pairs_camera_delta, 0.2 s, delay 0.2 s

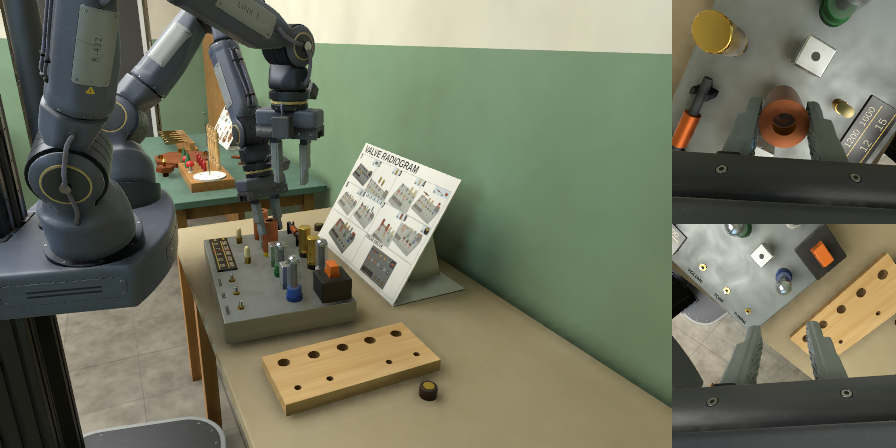R -81 -86 894, -1 93 35, 96 11 -26, 38. L -155 7 1156, 17 97 18, -72 24 -65, 37. Base. Camera 538, 1 -94 -35

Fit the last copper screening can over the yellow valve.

R: position x=+0 y=+0 z=+0 | L: position x=+1 y=+1 z=+1 rotation rx=+0.1 ry=+0.0 rz=+0.1 grip=-9 | base forward=+0 left=+0 turn_left=+0.0
